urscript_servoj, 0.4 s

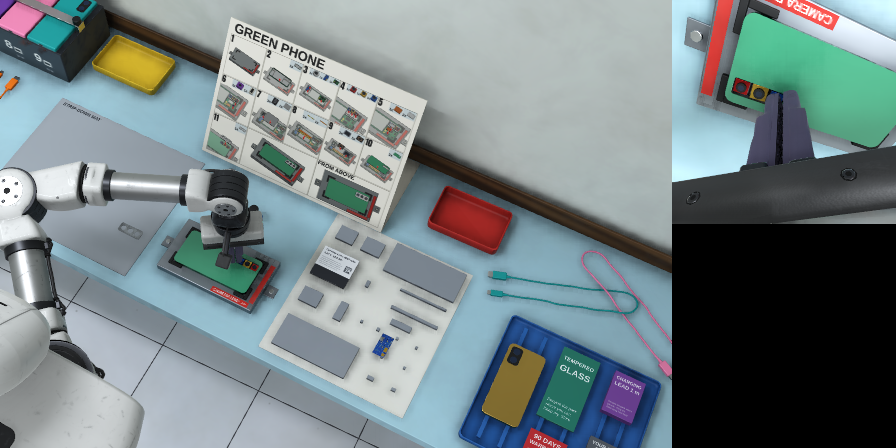R joints -52 102 82 117 76 91 79, 659 -62 52, -1 0 -100, -57 82 0, 2. Torso joints 504. Base. Camera -31 -568 1627, 46 20 -86, 46 -89 4
servoj([-0.9029, 1.7744, 1.4374, 2.0449, 1.3212, 1.5948, 1.3721])
rq_move(251)
set_torso([0.504])
set_base([0.000, 0.000, 0.0000])

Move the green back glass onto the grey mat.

servoj([-0.9842, 1.8202, 1.4540, 2.0829, 1.2837, 1.5424, 0.8483])
rq_move(108)
